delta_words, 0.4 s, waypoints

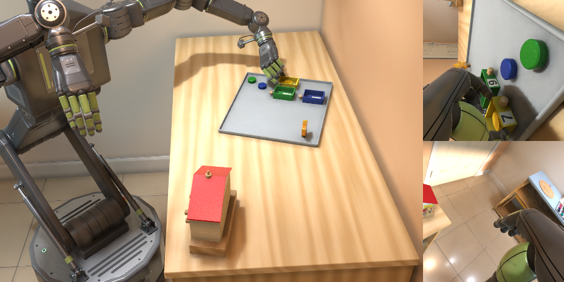R -300 640 946, 0 100 0, 43 0 -90, 96, tips 15 -12 123, 21 106 124, 4 106 125, -13 107 122, -28 104 102. L 207 971 1621, 61 77 -22, 34 0 94, 29, tips 15 -17 124, 15 -77 125, 6 -44 69, -10 -40 61, -21 -40 55. Base. Camera 1000, -3 61 79, 100 4 0

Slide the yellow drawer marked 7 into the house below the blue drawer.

R near 1 L left 18 up 37 near 27 ccw 1 close 15t501482497i502517497m500500497r500499497l500499498 B500500500
